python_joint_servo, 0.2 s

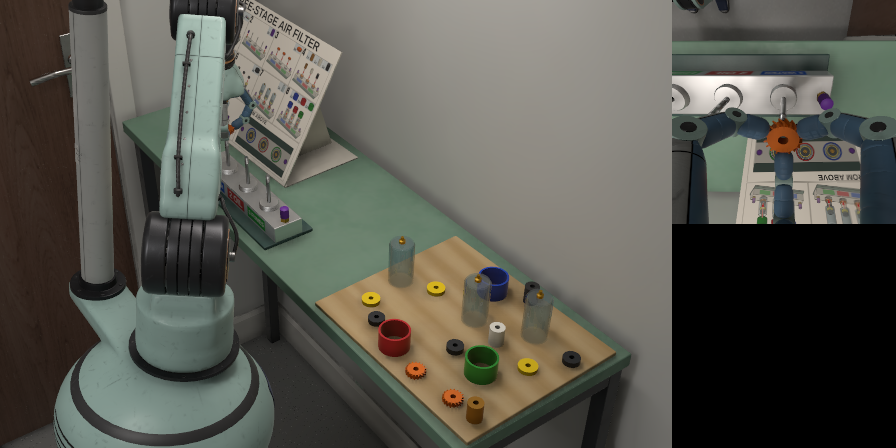R joints -58 38 80 -8 59 2, 301 491 980, 0 -1 -100, 50 86 -1, 28, tips 0 -23 132, 19 10 132, -19 11 132. Torso joints 283. Base. Camera -465 -1045 1991, 45 67 -59, 83 -56 -1
arm.servo_j([-1.011, 0.663, 1.396, -0.132, 1.031, 0.033])
arm.gripper.move(0.028)
arm.move_thumb(0.000, -0.023, 0.132)
arm.move_index(0.019, 0.010, 0.132)
arm.move_middle(-0.019, 0.011, 0.132)
torso.move(0.283)
base.move(0.000, 0.000, 0.000)

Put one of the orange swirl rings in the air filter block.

arm.servo_j([-1.010, 0.664, 1.418, -0.135, 1.000, 0.027])
arm.gripper.move(0.014)
arm.move_thumb(0.000, -0.019, 0.130)
arm.move_index(0.012, 0.007, 0.128)
arm.move_middle(-0.012, 0.008, 0.129)
